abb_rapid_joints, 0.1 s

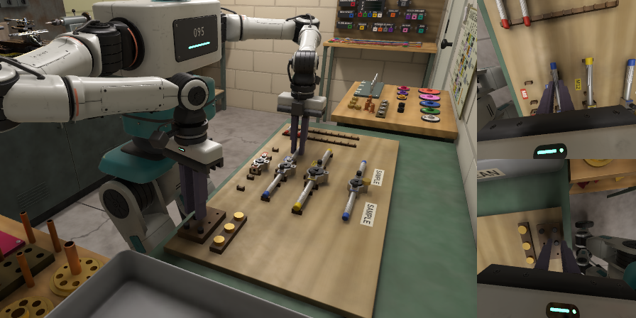R joints 83 75 -95 138 -100 83 -12, 297 -279 54, 0 0 -100, -97 24 0, 23. L joints 88 39 -100 115 -96 81 -13, 392 138 42, 0 0 -100, 100 1 0, 13. Torso joints 360. Base. Camera 656 -789 483, -40 80 -45, 89 45 0
T_ROB_R: MoveAbsJ [83.1,75.3,-95.4,138.1,-100.2,83.5,-12.4], vmax, fine, tool0;
T_ROB_R: g_MoveTo 23.0;
T_ROB_L: MoveAbsJ [87.7,39.0,-99.5,114.7,-96.1,80.8,-12.9], vmax, fine, tool0;
T_ROB_L: g_MoveTo 13.1;
Set_torso [360.0];
Set_base [0.0,0.0,0.0];

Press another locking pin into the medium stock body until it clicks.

T_ROB_R: MoveAbsJ [82.1,75.0,-96.0,137.7,-101.5,82.6,-12.4], vmax, fine, tool0;
T_ROB_R: g_MoveTo 6.0;
T_ROB_L: MoveAbsJ [87.3,38.7,-99.8,114.4,-96.7,80.4,-12.7], vmax, fine, tool0;
T_ROB_L: g_MoveTo 7.2;
Set_base [-0.1,0.0,0.0];
